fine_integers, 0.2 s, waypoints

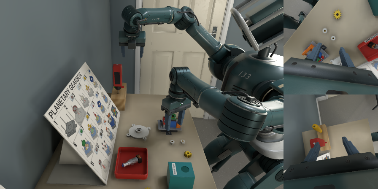R 526 -198 286, -5 -50 -87, -100 8 1, 70. L 374 83 88, 0 0 -100, 87 49 1, 56. Base. Camera 577 743 576, -9 -88 -47, -100 9 3
52612,-19782,28558,18418,-19879,4800,6981,37394,8327,8782,15843,27108,80,5626,0,0,0

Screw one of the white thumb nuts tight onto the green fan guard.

52626,-19800,28512,18414,-19877,4796,6981,37545,9314,7082,9473,29947,84,5626,2,-2,0
